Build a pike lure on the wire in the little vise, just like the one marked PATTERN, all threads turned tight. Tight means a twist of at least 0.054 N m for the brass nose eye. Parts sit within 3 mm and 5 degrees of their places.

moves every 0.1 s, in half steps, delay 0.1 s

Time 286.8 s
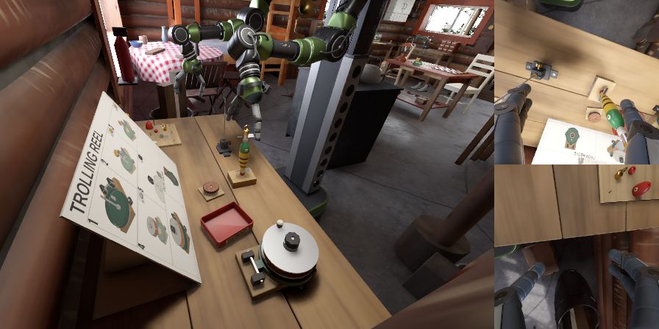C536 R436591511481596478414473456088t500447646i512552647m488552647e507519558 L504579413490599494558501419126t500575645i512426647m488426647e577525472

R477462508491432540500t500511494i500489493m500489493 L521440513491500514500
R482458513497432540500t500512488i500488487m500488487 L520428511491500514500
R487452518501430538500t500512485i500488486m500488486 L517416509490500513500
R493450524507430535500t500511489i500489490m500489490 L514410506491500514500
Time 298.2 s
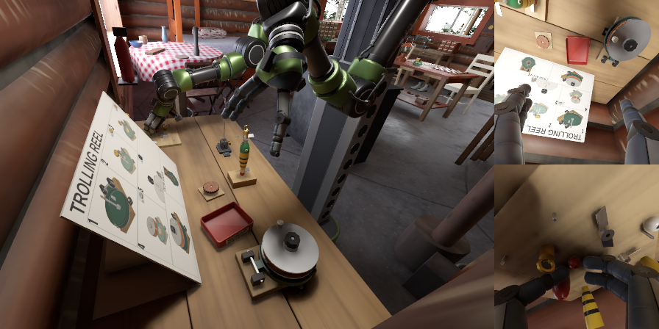C536 R412615453454588489489483402018t500482629i512517631m488517631e506538487 L505548345464591477558502418126t500575645i512426647m488426647e578547406

hold
R504502501t500505500i500495500m500495500
R504502501t500505500i500495500m500495500
Rt500499500i500499500m500495500
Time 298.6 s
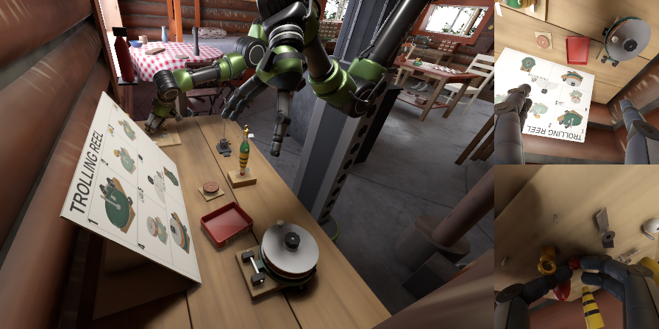C536 R412615454454588489489483402009t500487630i512513631m488512631e506539487 L505548345464591477558502418126t500575645i512426647m488426647e578547406

Rt500499500m500495500
Rm500495500
Rt500502499m500500499
Rt500504498i500497499m500500499
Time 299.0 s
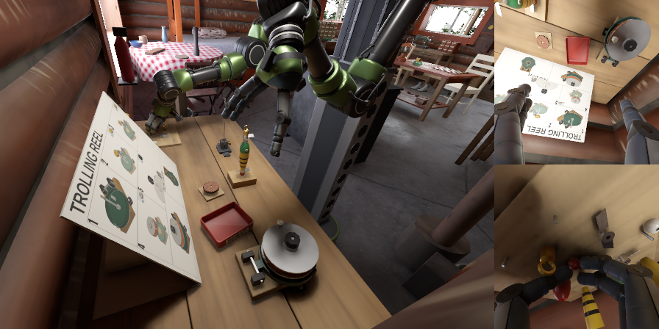C536 R412615453454588489489483402006t500487629i512513631m488506631e506539488 L505548345464591477558502418126t500575645i512426647m488426647e578547406

R504500501
R504492501t500503499
R506480503
R511458500500496500500
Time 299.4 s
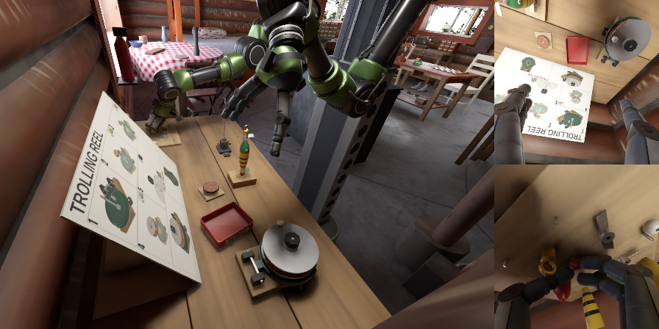C536 R412615454454588489489483402005t500488629i512513631m488507630e506539488 L505549345464591477558502418126t500575645i512426647m488426647e578547406

R523438494500490500500
R551426486500476500500
R577424478500464500500
R598422474500454500500
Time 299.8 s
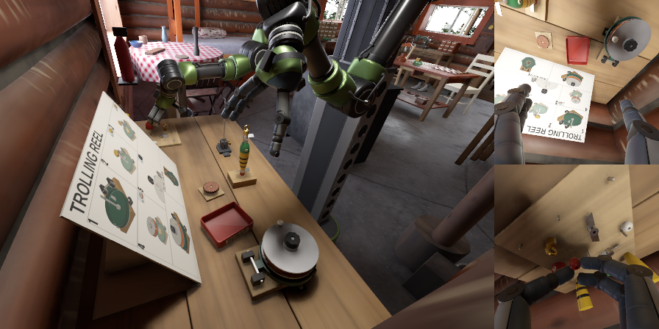C536 R419604452456588484500483402005t500488629i512513631m488507630e515544492 L505548345464591477558502418126t500575645i512426647m488426647e578547406

R603420471500450500500
R606418471500448500500
R605418470500448500500
R608420470500448500500
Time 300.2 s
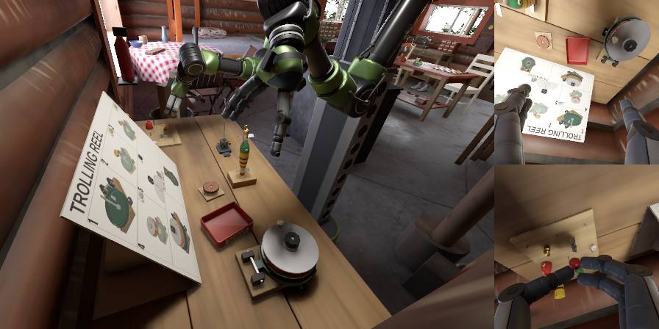C536 R436590446462588473528483406005t500488629i512513631m488507630e529550499 L505548345464591477558502418126t500575645i512426647m488426647e578547406

R608420470500448500500
R608420470500448500500
R605418470499448499500i500496498
R606420468499448499500
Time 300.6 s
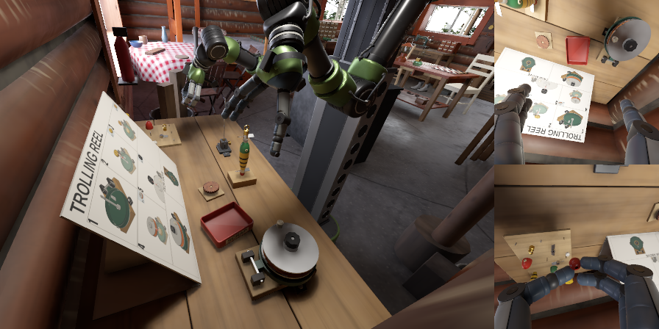C536 R454577441472588463555483418005t500488629i512513631m488507630e538552505 L505548345464591477558502418126t500575645i512426647m488426647e578547406

R605420470499448499500
R605420470500448500500
R602424470500452500500
R595444471500460500500
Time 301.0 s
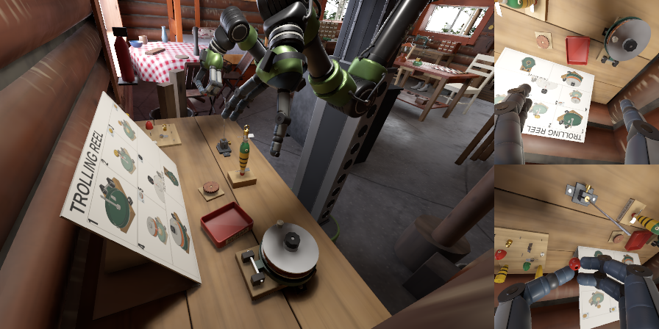C536 R472564435484588456576483437005t500488629i512513631m488507630e542553508 L505548345464591477558502418126t500575645i512426647m488426647e578547406

R586470474499470499500
R565492481499480499500
R544504488
R523506494
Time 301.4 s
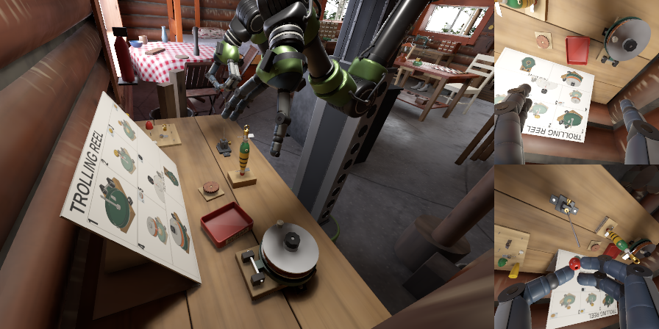C536 R484560432490588454584483449005t500488629i512513631m488507630e545553510 L505548345464591477558502418126t500575645i512426647m488426647e578547406

hold
R504502501
hold
hold
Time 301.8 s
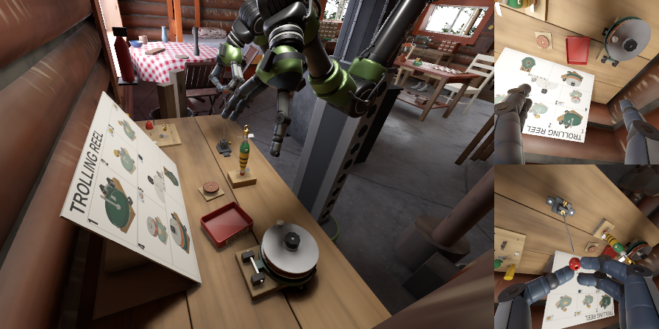C536 R485561431491588454584482449005t500488629i512513631m488507630e545553510 L505548345464591477558502418126t500575645i512426647m488426647e578547406

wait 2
R501500501
R501504499500500497500
R501508499
R501510499500500494500
R501510499500500494500
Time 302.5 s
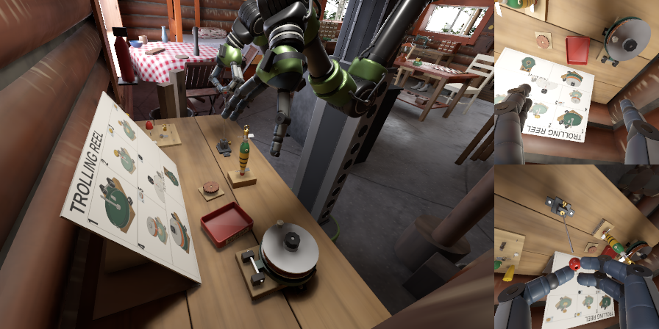C536 R485562431492588454584481449005t500488629i512513631m488507630e545553510 L505548345464591477558502418126t500575645i512426647m488426647e578547406

R501512499499500493500t500501500i500495497
R501512499
R503512500
R501512501500500497500i500497499
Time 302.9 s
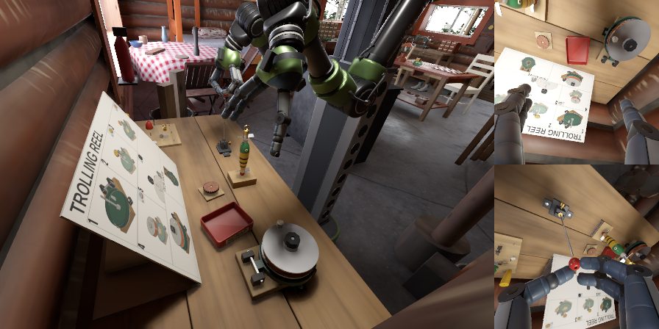C536 R485564430495588454583478449005t500488630i512512630m488507630e545553510 L505549345464591477558502418126t500575645i512426647m488426647e578547406

R501512501t500502499i500499500
R501512501m500499500
R501512501t500503501i500499502m500498501
Rt500504501i500497502m500497501
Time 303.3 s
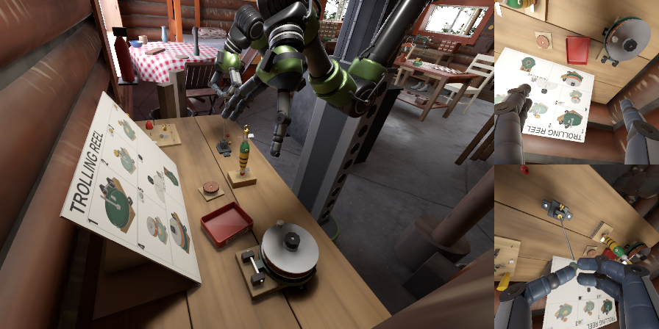C536 R485566430496589454583477449002t500490629i512509629m488507630e545553510 L505548345464591477558502418126t500575645i512426647m488426647e578547406

Rt500504501i500496501
Rt500501500i500498500m500499500
Rt500503498i500498499m500498499
Rt500503498i500498499m500497499
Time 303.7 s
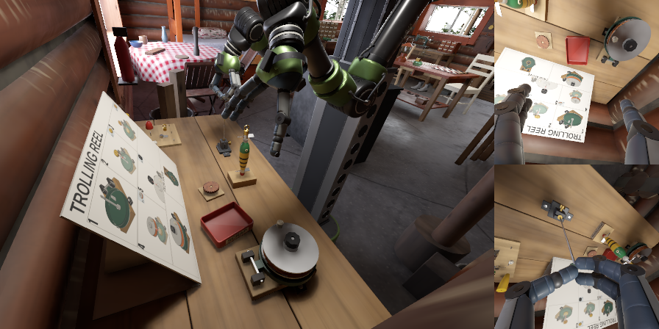C536 R485567430496589454583477449000t500493630i512507631m488505631e546553511 L505548345464591477558502418126t500575645i512426647m488426647e578547406

R501502501
R501512501i500498499
R501528501i500499499
R501548501
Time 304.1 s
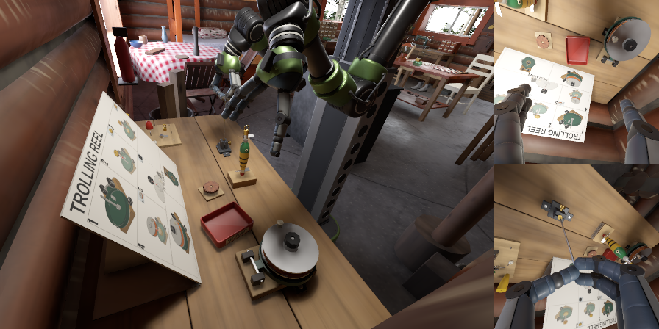C536 R485568430496589454583477449000t500495629i512506631m488504631e546553511 L505548345464591477558502418126t500575645i512426647m488426647e578547406

R500566503i500498499m500498499
R501580504
R501588504
R501592504
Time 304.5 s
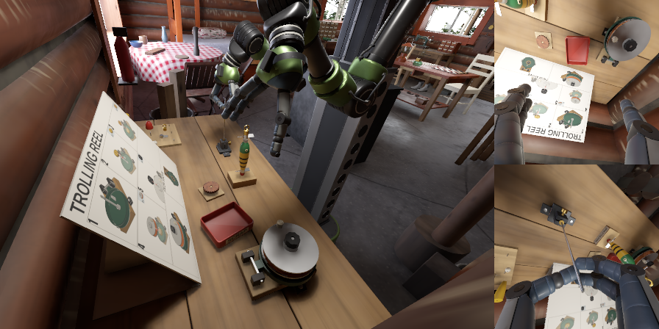C536 R485577430496589454583477449000t500495629i512506630m488504631e548554514 L505549345464591477558502418126t500575645i512426647m488426647e578547406

R501592501
R501592501499500501500
R501584501
R501572504
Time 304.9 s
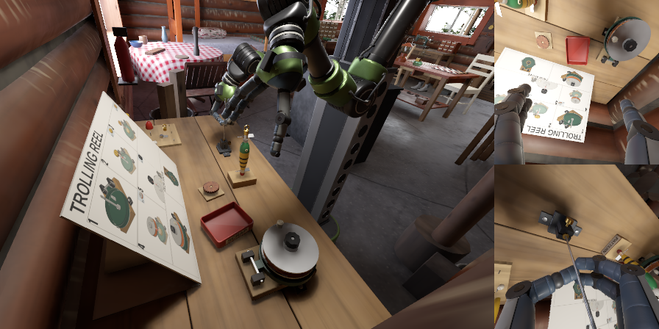C536 R485595430496589454583477449000t500495629i512506630m488504631e551553518 L505549345464591477558502418126t500575645i512426647m488426647e578547406

R500554503
R500538503
R500524503
hold
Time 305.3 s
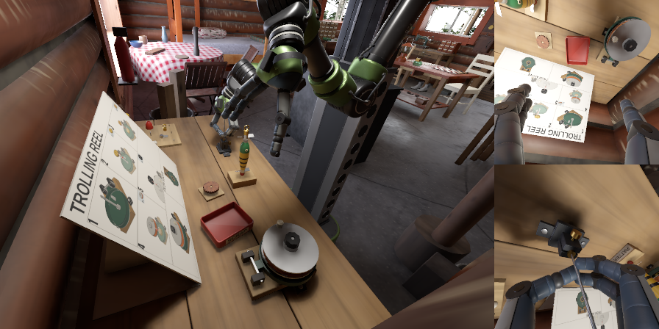C536 R485604430496588453583477449000t500495629i512506630m488504631e551553519 L505548345464591477558502418126t500575645i512426647m488426647e578547406

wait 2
Ri500498499
Rt500501500i500499500m500499500
Rt500499500i500501500m500501500
Rt500498500i500502500m500502500
Rt500496500i500503500m500504500
Rt500495500i500504500m500505500
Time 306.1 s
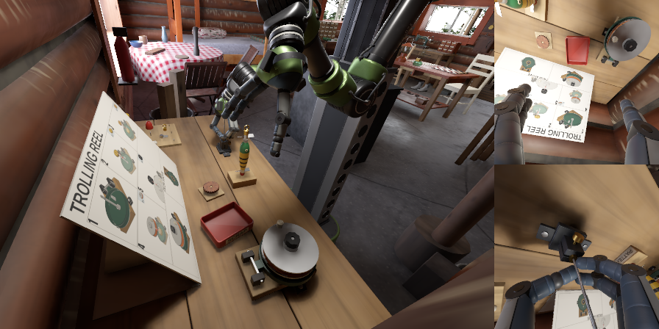C536 R485605431495588453583478449000t500493629i512508631m488505631e551553519 L505549345464591477558502418126t500575645i512426647m488426647e578547406

Rt500489500i500511500m500513500
Rt500488500m500513500
hold
hold
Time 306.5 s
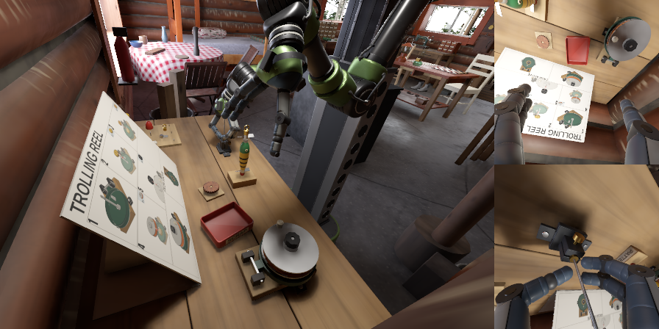C536 R485605431495588453583477449018t500482629i512518631m488516631e551553519 L505548345464591477558502418126t500575645i512426647m488426647e578547406

hold
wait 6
R506494506
R511490514
R522480528
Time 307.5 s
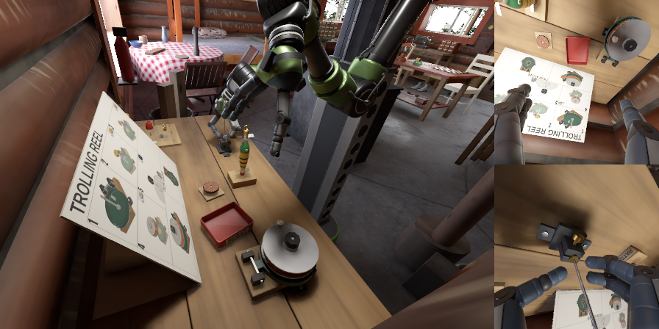C536 R485605431495588453583477449024t500479629i512520631m488520631e552553520 L505549345464591477558502418126t500575645i512426647m488426647e578547406

R532472541
R541466555504496501500
R549468570511490500500
R553482585524478502500
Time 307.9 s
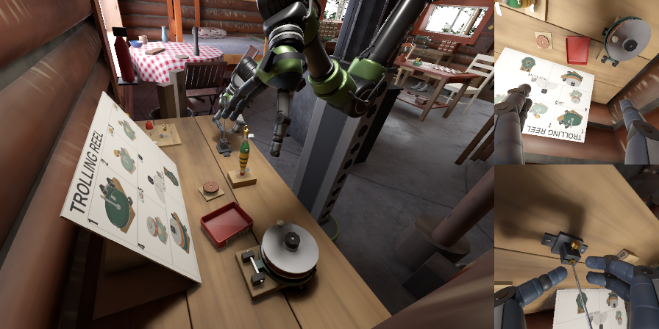C536 R490601436495588454583478449024t500479629i512520631m488520631e555553525 L505548345464591477558502418126t500575645i512426647m488426647e578547406

R556496597537466503500
R559508605547456505500
R559514608551452503500
R559518611554452503500
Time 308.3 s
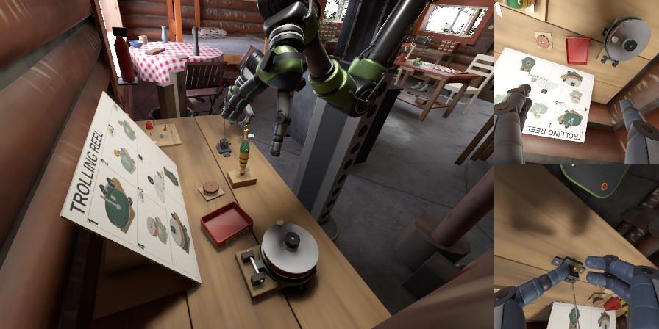C536 R499599452500595470591488461024t500479629i512520631m488520631e561551535 L505548345464591477558502418126t500575645i512426647m488426647e578547406

R560518609554454503500
R563522604547458505500
R564526597540464503500
R563530581528474503500
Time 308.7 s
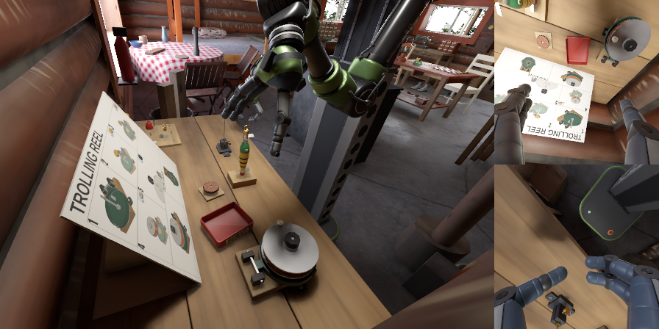C536 R510603473502600503599499487024t500479629i512520631m488520631e564546549 L505548345464591477558502418126t500575645i512426647m488426647e578546406

R559528563518484502500
R548524543
R534518528504496499500
R520510514
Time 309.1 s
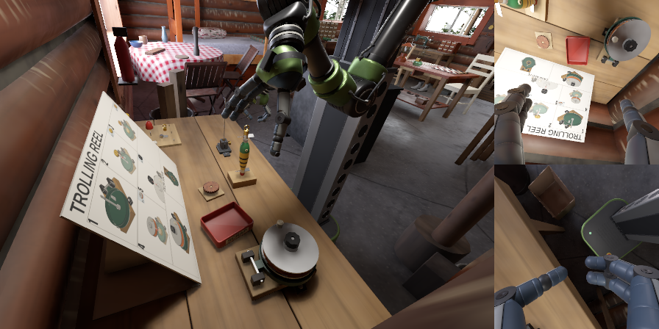C536 R519608483500599513600501497024t500479629i512520631m488520631e561542558 L505548345464591477558502418126t500575645i512426647m488426647e578546406

hold
hold
hold
hold
R501500501
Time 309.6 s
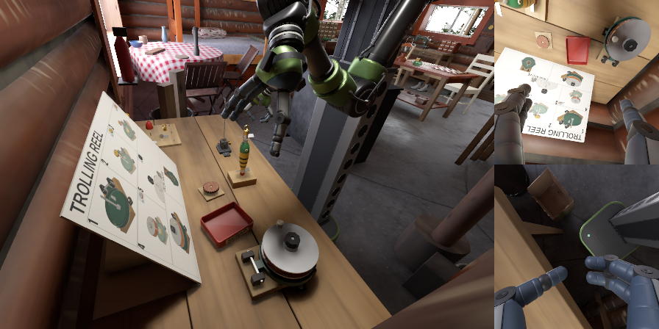C536 R520609485500599514600500497024t500479629i512520631m488520631e560542559 L505548345464591477558502418126t500575645i512426647m488426647e578546406

hold
B497493500
B491479500
B485464500
B481454499
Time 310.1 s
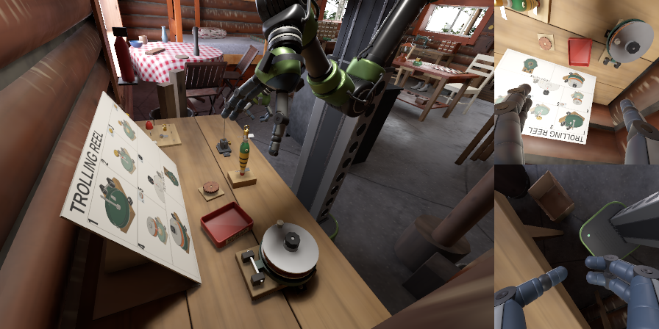C536 R519609491500599515600500497024t500479629i512520631m488520631e559542567 L504549351464591478558503418126t500575645i512426647m488426647e576547414

B479450499
B480453500
B484462500
B490476500
